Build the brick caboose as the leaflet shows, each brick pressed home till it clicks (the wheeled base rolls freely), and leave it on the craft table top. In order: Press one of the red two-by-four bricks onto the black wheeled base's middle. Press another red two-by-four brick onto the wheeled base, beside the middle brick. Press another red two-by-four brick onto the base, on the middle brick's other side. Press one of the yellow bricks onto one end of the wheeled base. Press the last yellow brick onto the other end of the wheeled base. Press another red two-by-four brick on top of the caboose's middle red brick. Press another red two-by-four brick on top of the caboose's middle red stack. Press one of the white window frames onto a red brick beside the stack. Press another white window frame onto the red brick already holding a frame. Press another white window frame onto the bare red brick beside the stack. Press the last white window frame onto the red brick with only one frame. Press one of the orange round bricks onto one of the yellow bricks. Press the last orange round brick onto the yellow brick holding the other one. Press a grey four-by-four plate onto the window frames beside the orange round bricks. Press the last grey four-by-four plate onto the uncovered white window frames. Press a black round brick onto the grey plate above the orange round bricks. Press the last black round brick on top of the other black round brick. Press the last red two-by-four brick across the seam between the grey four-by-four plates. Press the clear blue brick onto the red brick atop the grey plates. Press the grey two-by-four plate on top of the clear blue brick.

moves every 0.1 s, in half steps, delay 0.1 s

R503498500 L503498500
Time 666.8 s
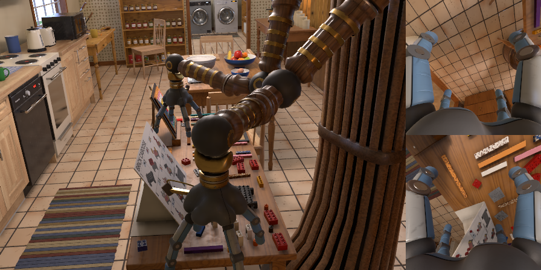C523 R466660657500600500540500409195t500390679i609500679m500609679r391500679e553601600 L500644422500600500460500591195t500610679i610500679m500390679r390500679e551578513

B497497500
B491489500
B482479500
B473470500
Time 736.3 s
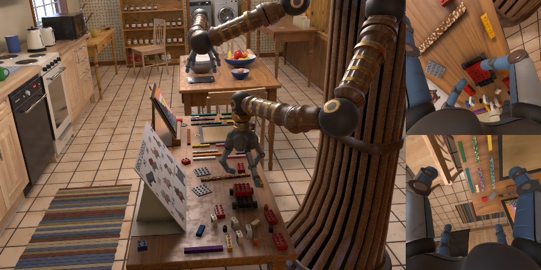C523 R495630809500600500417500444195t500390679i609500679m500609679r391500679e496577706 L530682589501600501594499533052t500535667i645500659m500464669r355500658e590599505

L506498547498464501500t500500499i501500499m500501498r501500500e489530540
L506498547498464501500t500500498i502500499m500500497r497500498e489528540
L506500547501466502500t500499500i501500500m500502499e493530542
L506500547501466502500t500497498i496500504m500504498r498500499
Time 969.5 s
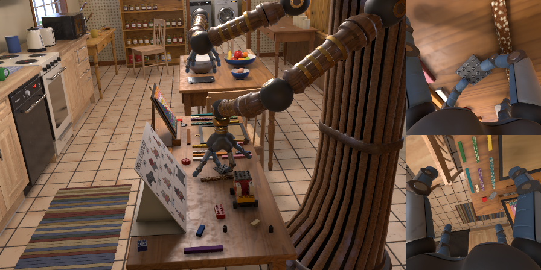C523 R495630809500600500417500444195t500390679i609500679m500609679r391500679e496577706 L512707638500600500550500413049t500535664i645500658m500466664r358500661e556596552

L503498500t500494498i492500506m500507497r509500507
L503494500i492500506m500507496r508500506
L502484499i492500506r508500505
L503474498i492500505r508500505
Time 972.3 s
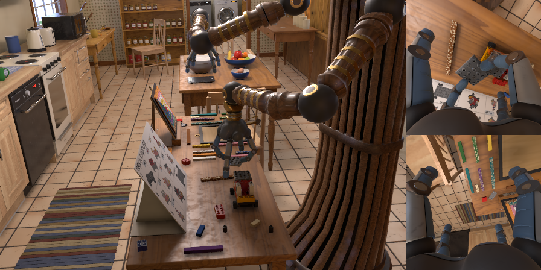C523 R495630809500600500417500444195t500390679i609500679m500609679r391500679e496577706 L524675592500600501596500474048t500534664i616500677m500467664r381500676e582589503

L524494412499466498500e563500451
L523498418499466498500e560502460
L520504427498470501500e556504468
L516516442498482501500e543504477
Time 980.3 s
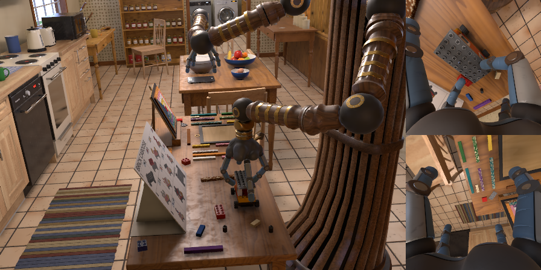C523 R495630809500600500417500444195t500390679i609500679m500609679r391500679e496577706 L530682566501600501600499506058t500534670i640500662m500456676r357500661e601592492

Lt500511505r496500496
Lt500512506i502500498r497500497
Lt500514507r495500496
Lt500515508r497500497
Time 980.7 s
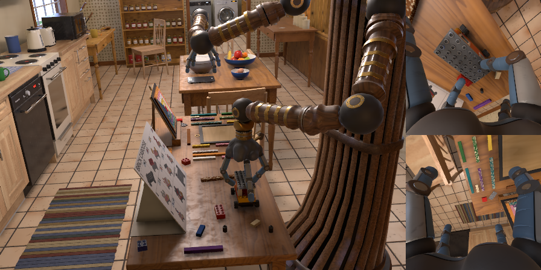C523 R495630809500600500417500444195t500390679i609500679m500609679r391500679e496577706 L530682566501600501600499506060t500536671i645500658m500456676r358500661e601592492

Lt500515508i501500499
Lt500516508r496500496
Lt500516508r497500497
Lt500516507
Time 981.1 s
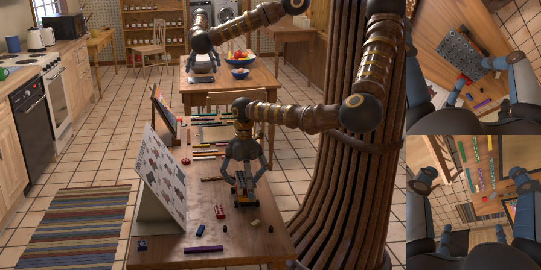C523 R495630809500600500417500444195t500390679i609500679m500609679r391500679e496577706 L530682566502600501600498506064t500539673i646500657m500456676r358500661e601592492

Lt500516507
Lr497500497
L506510498t500516507
L506502498t500516506r497500497
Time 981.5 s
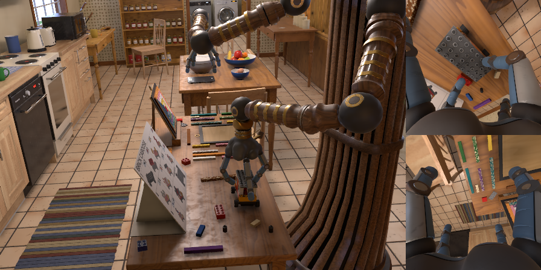C523 R495630809500600500417500444195t500390679i609500679m500609679r391500679e496577706 L530681566502600501600497506068t500543676i646500657m500456676r360500663e600591492

L504492499r497500497
L503482500t500499500r497500497
L503478500t500490497r497500497
L503486500t500489496
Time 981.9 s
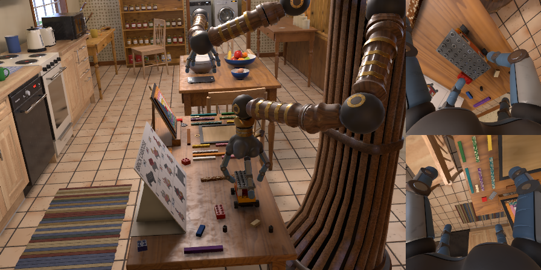C523 R495630808500600500417500444195t500390679i609500679m500609679r391500679e496577706 L530679566500600501600499506078t500554680i646500657m500456676r362500664e601591491

hold
hold
Lr494500495
Lt500499500
Lr493500494
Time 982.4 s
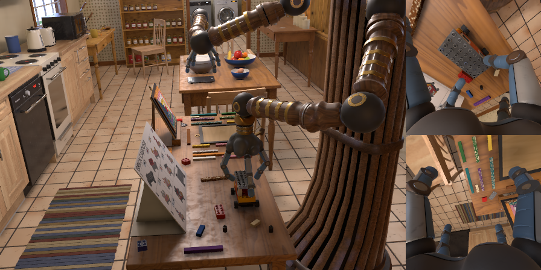C523 R495630809500600500417500444195t500390679i609500679m500609679r391500679e496577706 L530678566500600501600500506069t500545677i646500657m500456676r362500665e601591491

Lt500509503m500491503
Lt500526507m500470507
Lt500552505m500454505r495500496
Lt500552500m500445499
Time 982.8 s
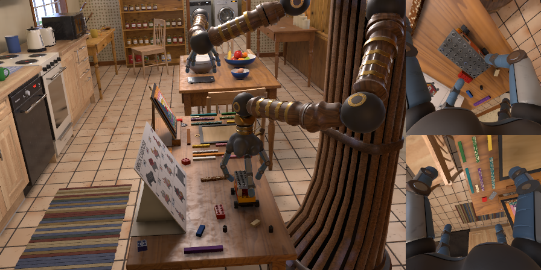C523 R495630809500600500417500444195t500390679i609500679m500609679r391500679e496577706 L530678566500600501600500506103t500561682i646500657m500439682r359500662e601591491

Lt500536496m500460496r495500496
Lt500518496
Lt500509498
hold
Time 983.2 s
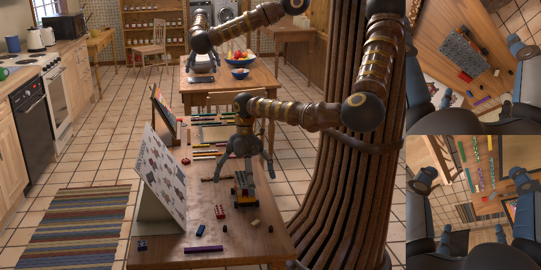C523 R495630809500600500417500444195t500390679i609500679m500609679r391500679e496577706 L530678566500600501600500506195t500608680i646500657m500392680r355500659e601591491

Lt500502499r498500498
Lt500492500m500502500
L505498497t500486500m500508500
L505496494500502500500t500487500m500511500
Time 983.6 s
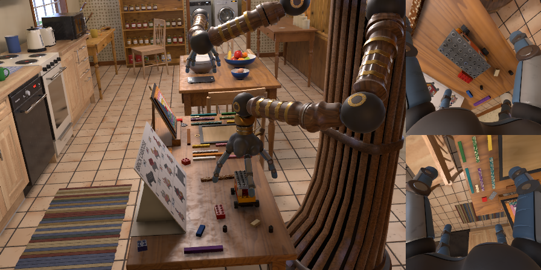C523 R495630809500600500417500444195t500390679i609500679m500609679r391500679e496577706 L530678566500600501600500506195t500607679i646500657m500392680r356500660e602591491

L505496489500504500500t500491499m500510499
L506496488500504500500t500494500m500510499
L508496484500506500500t500495500m500510499
L508496484500508500500t500495500m500511500
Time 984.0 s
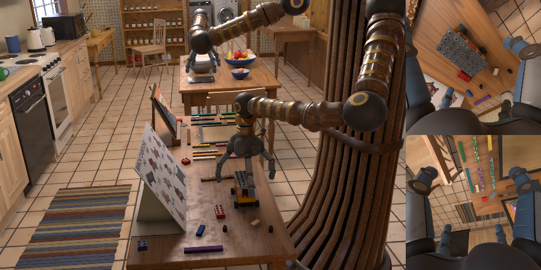C523 R495630809500600500417500444195t500390679i609500679m500609679r391500679e496577706 L531677564500600500600500504170t500594679i646500657m500405679r356500660e603590490

L507496483500508500500t500494500m500512500e502484489
L509496481500506500500t500493500m500513500
L509496481500506500500t500493500m500512500
L509496481500508500500t500493500m500512500
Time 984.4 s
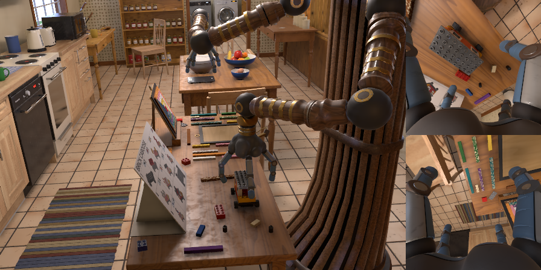C523 R495630809500600500417500444195t500390679i609500679m500609679r391500679e496577706 L532676560500600500600500498146t500586679i646500657m500421679r356500660e605586486

L509496481500508500500t500492500m500512500
L509498481500508500500t500492500m500512500
L509500481500506500500t500492500m500512500
L510500483500506500500t500492500m500512500
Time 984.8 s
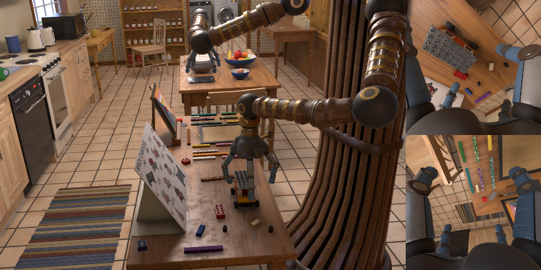C523 R495630809500600500417500444195t500390679i609500679m500609679r391500679e496577706 L534676556500600500600500492122t500576679i646500657m500435679r356500660e607584484

L508500484500508500500t500491500m500512500
L507500483500508500500t500489500m500512500
L509500481500506500500t500488500m500512500
L509502481500506500500t500488500m500512500
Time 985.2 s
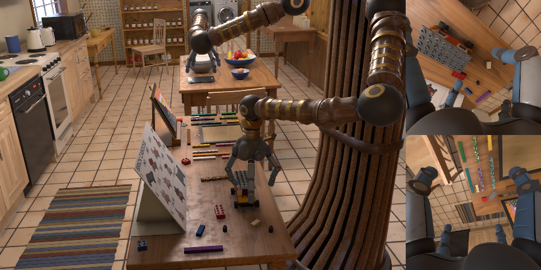C523 R495630809500600500417500444195t500390679i609500679m500609679r391500679e496577706 L535676552500600500599500486096t500565679i646500657m500449679r356500660e610582482

L509504481500508500500t500488500m500512500
L509504481500508500500t500488500m500512500
L507504483501508502500t500488500m500512500e504488492
L507506483501506502500t500488500m500513500
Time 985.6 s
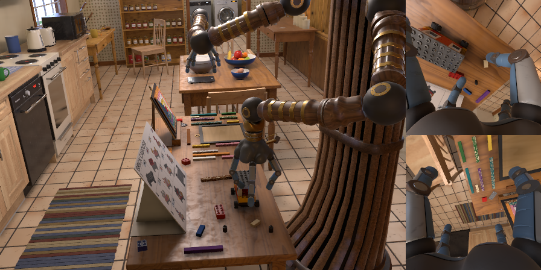C523 R495630809500600500417500444195t500390679i609500679m500609679r391500679e496577706 L536677549500600500598500480067t500549679i646500657m500463679r356500660e612580480

L508506484500506500500t500488500m500511500
L508508484500508500500t500488500m500506500
L508508484498508501500t500487500m500504500
L508508484498506501500
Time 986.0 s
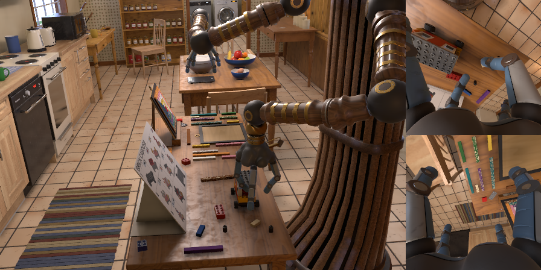C523 R495630809500600500417500444195t500390679i609500679m500609679r391500679e496577706 L538679545500600500597500475041t500534679i646500657m500474679r356500660e614579479

L507510485500506500500t500498498i498500502m500507497r499500499
L507510485500508500500t500498500i501500500m500501500r498500498
L510510486500508500500t500498500i501500500m500502499
L510510486500506500500t500494499i497500502m500504498r499500499
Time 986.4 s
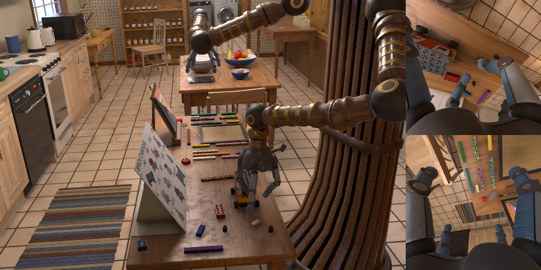C523 R495630809500600500417500444195t500390679i609500679m500609679r391500679e496577706 L539681542500600500595500470031t500528678i646500658m500478678r357500660e616579478

L508508484500506500500t500499500i499500500m500498500r497500497
L507508485500508500500t500498500i501500499r496500496
L507510485500508500500t500500501
L508510484500508500500i505500496
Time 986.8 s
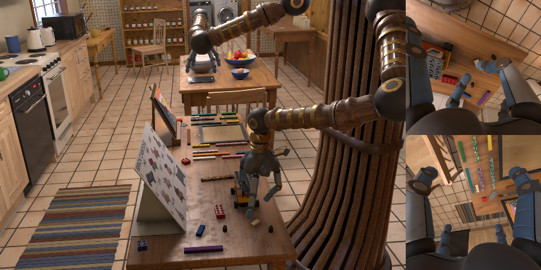C523 R495630809500600500417500444195t500390679i609500679m500609679r391500679e496577706 L540683539500600500593500464029t500525679i642500662m500477678r358500661e617578478

L510508483500506500500i504500496r497500497
L510506483501506502500i502500498
L510506486501508502500
L510506486500508500500r497500497
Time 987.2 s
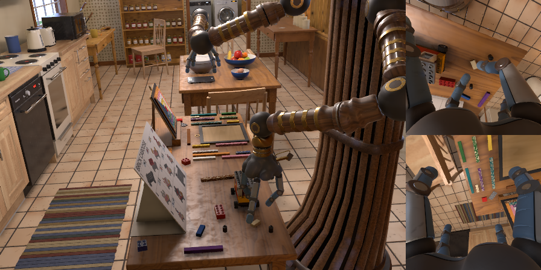C523 R495630809500600500417500444195t500390679i609500679m500609679r391500679e496577706 L542685536500600500591500459029t500525679i646500658m500476678r359500662e620577476

L510506483500508500500
L510504483500506500500r497500497
L510504483500506500500r497500497
L510504483500508500500r497500497e501486494
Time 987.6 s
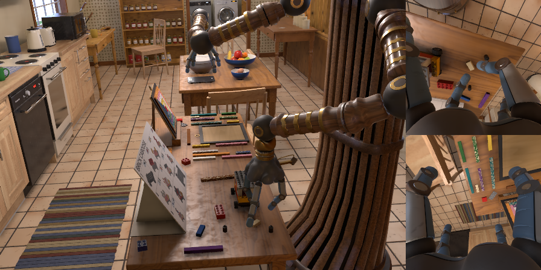C523 R495630809500600500417500444195t500390679i609500679m500609679r391500679e496577706 L543687532500600500589500454029t500525679i646500658m500476678r360500663e622576475

L510502483500508500500r497500497
L510502483500508500500
L511502485500506500500
L513502484500506500500
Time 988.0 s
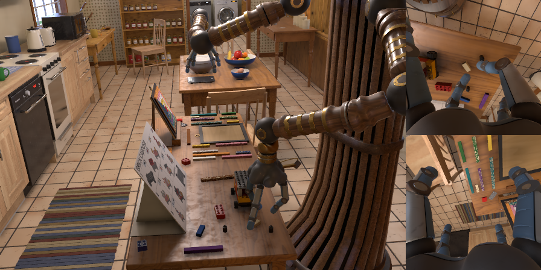C523 R495630809500600500417500444195t500390679i609500679m500609679r391500679e496577706 L545688529500600500586500449029t500525679i646500658m500476678r363500665e623573474

L513502484500508500500
L510504483500508500500
L508504484500506500500
L510506486500506500500
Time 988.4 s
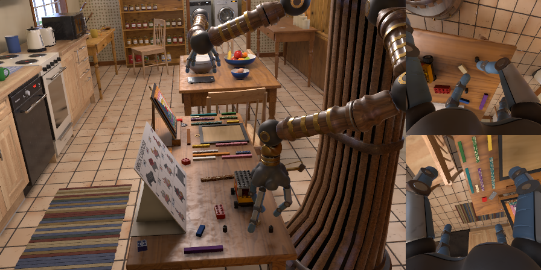C523 R495630809500600500417500444195t500390679i609500679m500609679r391500679e496577706 L547688525500600500583500444029t500525679i646500658m500476678r363500665e625572473

L508506490
L505506494500504500500
hold
L504502499
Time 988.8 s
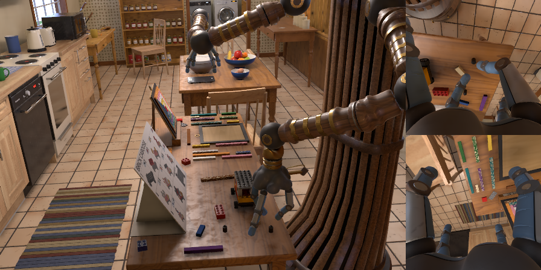C523 R495630809500600500417500444195t500390679i609500679m500609679r391500679e496577706 L548690523500600500581500441029t500525679i646500658m500476678r363500665e626571473

hold
hold
hold
L500506500
L500514500
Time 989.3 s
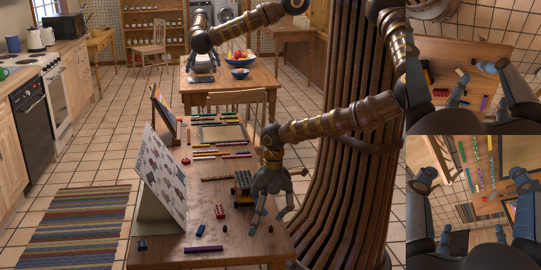C523 R495630809500600500417500444195t500390679i609500679m500609679r391500679e496577706 L548690523500600500581500441029t500525679i646500658m500476678r363500665e626572473

L502522499500502503500
L500528497
L502532499
L503532500
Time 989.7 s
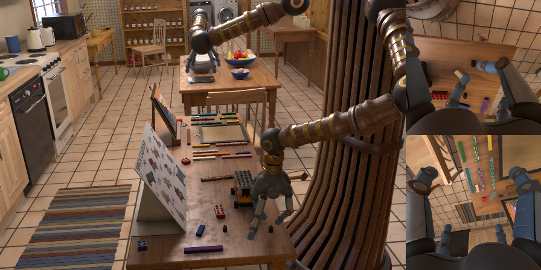C523 R495630809500600500417500444195t500390679i609500679m500609679r391500679e496577706 L548696523499600500580500441029t500524679i646500658m500476678r363500665e625576475

L502528499
L502522499e490510507
L503514500
L502508499
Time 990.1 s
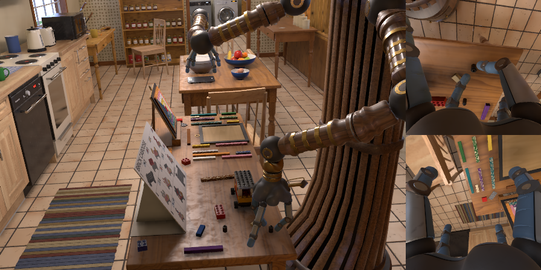C523 R495630809500600500417500444195t500390679i609500679m500609679r391500679e496577706 L548702523500600500580500441029t500525679i646500658m500476678r363500665e624578476

hold
hold
Lt500497500m500502501r491500492
Lt500495500m500504501
Lt500495500
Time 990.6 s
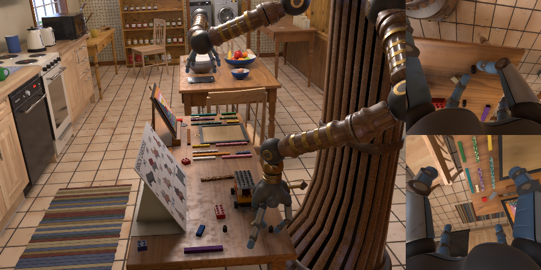C523 R495630809500600500417500444195t500390679i609500679m500609679r391500679e496577706 L548702523499600500580500441027t500523679i646500658m500476679r361500664e624578476

Lt500495500m500506500
Lt500495500m500506499
Lt500495500m500506499
Lt500495500m500506500
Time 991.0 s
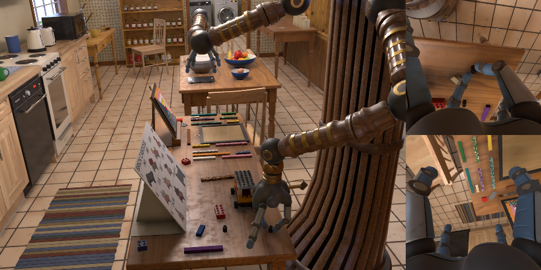C523 R495630809500600500417500444195t500390679i609500679m500609679r391500679e496577706 L548702523499600500580500441015t500517679i646500658m500482679r359500662e624578476

Lt500498499m500503499
Lt500495496i497500503m500508495r497500497
Lt500491494i493500506m500514491r501500501
Lt500490494i493500506m500515491r505500504
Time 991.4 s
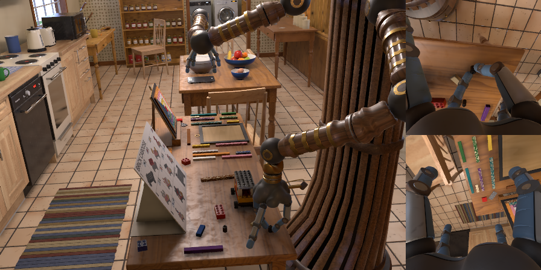C523 R495630809500600500417500444195t500390679i609500679m500609679r391500679e496577706 L548702523499600500580500441011t500515679i645500659m500484679r359500662e624578476

L503496500i492500506r507500505
L503490500i492500506r507500505
L503482498i492500506r504500503
L503476498i492500505r501500500
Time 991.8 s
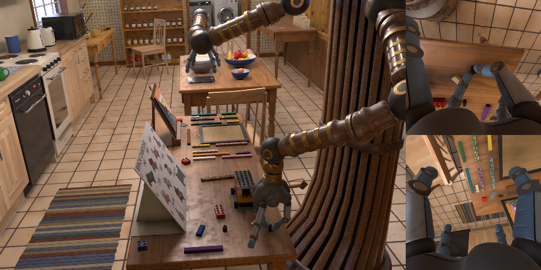C523 R495630809500600500417500444195t500390679i609500679m500609679r391500679e496577706 L548701524499600500580501441010t500515678i635500666m500485678r371500671e625577475

L502470499i492500505r499500499
L500464500i492500505
L502464499i492500505r505500503
L503466500
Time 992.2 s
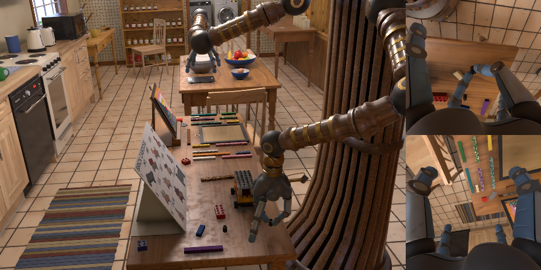C523 R495630809500600500417500444195t500390679i609500679m500609679r391500679e496577706 L548695523499600500580501441010t500515678i627500672m500485678r371500671e626574474

L503474500
L502484499
L502492499
hold
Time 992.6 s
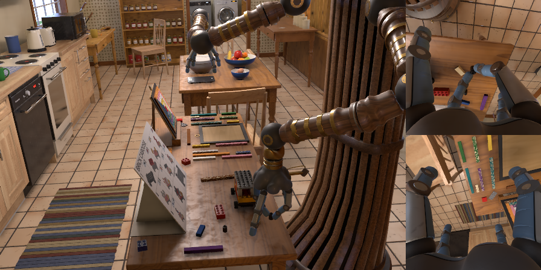C523 R495630809500600500417500444195t500390679i609500679m500609679r391500679e496577706 L548689523499600500580501441010t500515678i621500675m500485678r376500674e626571473

hold
hold
L501484502500506500500
L499466506500512500500e485472493
L495452518500516500500e475464493
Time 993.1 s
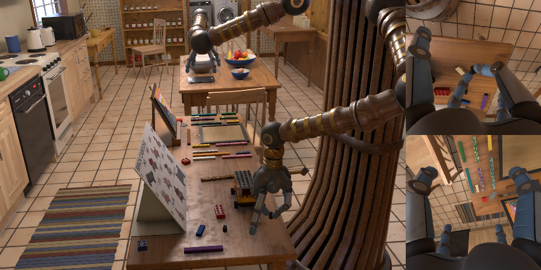C523 R495630809500600500417500444195t500390679i609500679m500609679r391500679e496577706 L548688524499600500579500439010t500515678i621500675m500485678r376500674e626570472

L491448536500522500500e463464496
L483454559502528499500
L473466580502532499500
L470478592499534498500
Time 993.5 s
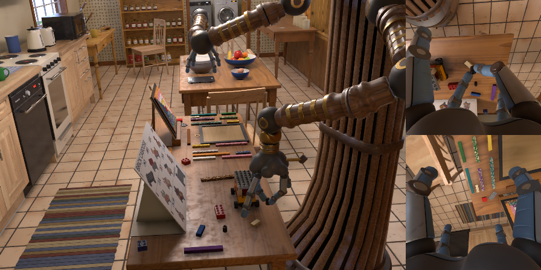C523 R495630809500600500417500444195t500390679i609500679m500609679r391500679e496577706 L545678531499600500568501427010t500515678i621500675m500485678r376500674e619563472

L469486595499534498500
L469488595500534500500e410504539
L471490594501534502500e411500543
L470490592503534500500
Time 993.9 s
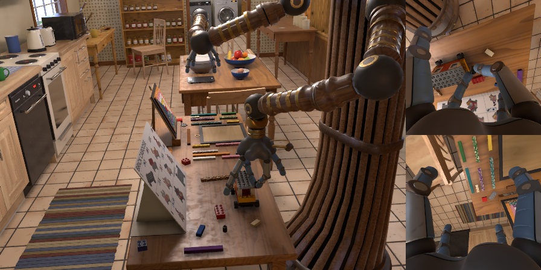C523 R495630809500600500417500444195t500390679i609500679m500609679r391500679e496577706 L537674555500600499544499410010t500515678i621500675m500485678r376500674e595563481

L470490592502534499500
L471492587500530500500
L475498579501528502500
L480508563501520502500e446506545
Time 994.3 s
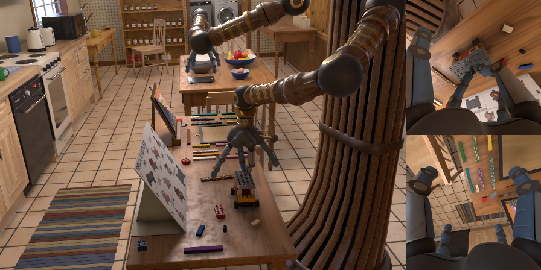C523 R495630809500600500417500444195t500390679i609500679m500609679r391500679e496577706 L530672575501600500521500402010t500515678i621500675m500485678r376500674e579565493

L488516545501510502500e460510538
L494516523e480514524
L500514507e494514512
Le499510506
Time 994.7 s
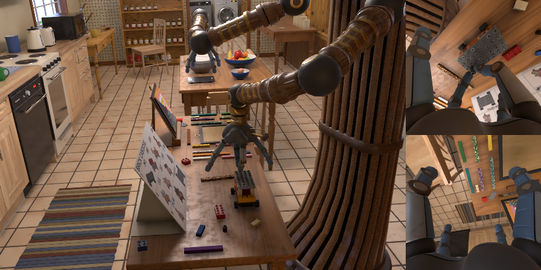C523 R495630809500600500417500444195t500390679i609500679m500609679r391500679e496577706 L527676583500600500514500401010t500515678i621500675m500485678r376500674e573567498

hold
L502498499
hold
hold
L506500501
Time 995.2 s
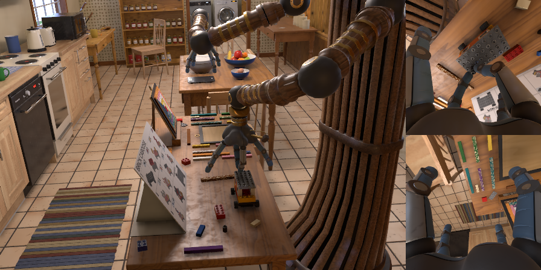C523 R495630809500600500417500444195t500390679i609500679m500609679r391500679e496577706 L527676583500600500514500401010t500515678i621500675m500485678r376500674e573567498

L510502503
hold
L504502499
L502504499
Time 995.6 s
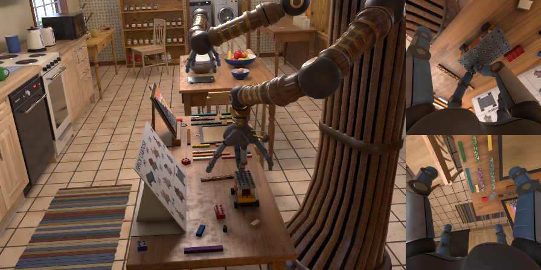C523 R495630809500600500417500444195t500390679i609500679m500609679r391500679e496577706 L528677584500600500514500401010t500515678i621500675m500485678r376500674e574568498

hold
L503502500
L504502499
L503502498
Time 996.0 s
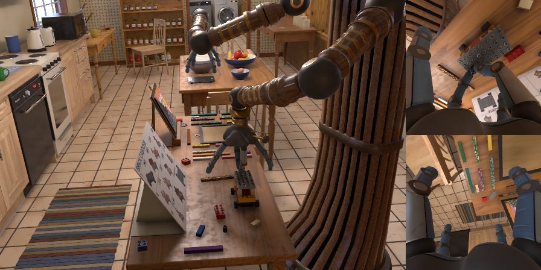C523 R495630809500600500417500444195t500390679i609500679m500609679r391500679e496577706 L528678584500600500514500401010t500515678i621500675m500485678r376500674e574568498

L502502499
L502504499
L502506499
hold
